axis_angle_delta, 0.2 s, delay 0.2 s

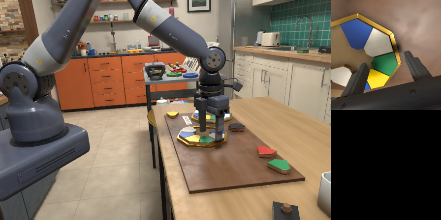R 319 -452 55, 1 0 -100, -54 -84 -1, 66. Base. Camera -330 -664 348, 83 47 -30, 48 -88 -5

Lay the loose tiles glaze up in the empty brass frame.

position: -2.7 -7.3 1.7; rotation: 0.07 0.00 1.00 1.0; gripper: 6.5
